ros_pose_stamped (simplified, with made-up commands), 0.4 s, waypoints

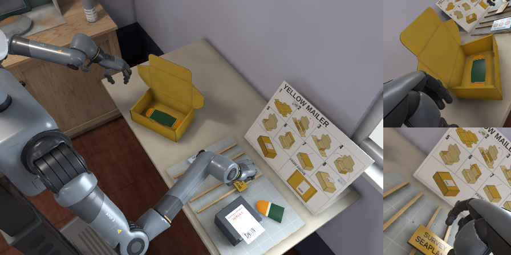R 552 -449 913, 1 0 -100, 98 -22 1, 34, tips 17 12 111, 27 80 112, 6 44 75, -13 40 67. L 493 189 1004, 1 0 -100, -82 57 -1, 36, tips 16 -20 123, 26 -73 124, 6 -73 124, -15 -73 121. Base. Camera 21 -731 2019, 41 42 -81, 71 -70 0
right_pose: {position: {x: 0.5515, y: -0.4491, z: 0.9134}, orientation: {x: 0.780, y: 0.625, z: 0.001, w: 0.003}}
right_gripper: {position: 0.0338}
right_thumb: {thumb_x: 0.0173, thumb_y: 0.0118, thumb_z: 0.1106}
right_index: {index_x: 0.0269, index_y: 0.0802, index_z: 0.1124}
right_middle: {middle_x: 0.0056, middle_y: 0.0438, middle_z: 0.0751}
right_ring: {ring_x: -0.0131, ring_y: 0.0404, ring_z: 0.0669}
left_pose: {position: {x: 0.4930, y: 0.1886, z: 1.0037}, orientation: {x: -0.462, y: 0.887, z: -0.003, w: 0.004}}
left_gripper: {position: 0.0362}
left_thumb: {thumb_x: 0.0164, thumb_y: -0.0203, thumb_z: 0.1234}
left_index: {index_x: 0.0259, index_y: -0.0731, index_z: 0.1244}
left_middle: {middle_x: 0.0056, middle_y: -0.0731, middle_z: 0.1241}
left_ring: {ring_x: -0.0149, ring_y: -0.0731, ring_z: 0.1208}
base: {forward: 0.0000, left: 0.0000, turn_left: 0.000}

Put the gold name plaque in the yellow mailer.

right_pose: {position: {x: 0.5520, y: -0.4471, z: 0.8753}, orientation: {x: 0.781, y: 0.625, z: 0.002, w: 0.003}}
right_gripper: {position: 0.0333}
right_thumb: {thumb_x: 0.0173, thumb_y: 0.0117, thumb_z: 0.1106}
right_index: {index_x: 0.0269, index_y: 0.0804, index_z: 0.1124}
right_middle: {middle_x: 0.0056, middle_y: 0.0436, middle_z: 0.0744}
right_ring: {ring_x: -0.0131, ring_y: 0.0404, ring_z: 0.0670}
left_pose: {position: {x: 0.4924, y: 0.1881, z: 1.0039}, orientation: {x: -0.462, y: 0.887, z: -0.002, w: 0.004}}
left_gripper: {position: 0.0354}
left_index: {index_x: 0.0257, index_y: -0.0731, index_z: 0.1243}
left_middle: {middle_x: 0.0056, middle_y: -0.0732, middle_z: 0.1241}
left_ring: {ring_x: -0.0145, ring_y: -0.0722, ring_z: 0.1204}
base: {forward: 0.0000, left: 0.0000, turn_left: 0.001}
